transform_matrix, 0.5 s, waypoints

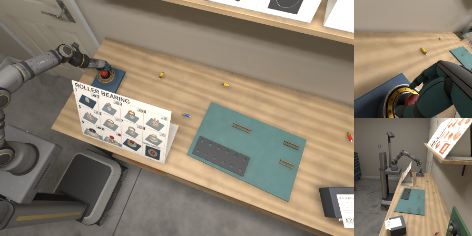R 596 -157 953, 16 6 -98, 34 -94 0, 22, tips 13 15 105, 13 62 105, 6 37 62. Base. Camera 166 -773 1871, 32 18 -93, 37 -93 -5
matrix: 0.925 0.343 0.163 0.596 0.338 -0.939 0.057 -0.157 0.173 0.003 -0.985 0.953; gripper: 0.022; thumb: 0.013 0.015 0.105; index: 0.013 0.062 0.105; middle: 0.006 0.037 0.062
base: 0.000 0.000 0.000

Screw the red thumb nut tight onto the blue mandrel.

matrix: 0.925 0.343 0.166 0.561 0.338 -0.939 0.055 -0.169 0.175 0.005 -0.985 0.953; gripper: 0.021; thumb: 0.013 0.017 0.105; index: 0.013 0.062 0.106; middle: 0.006 0.037 0.061
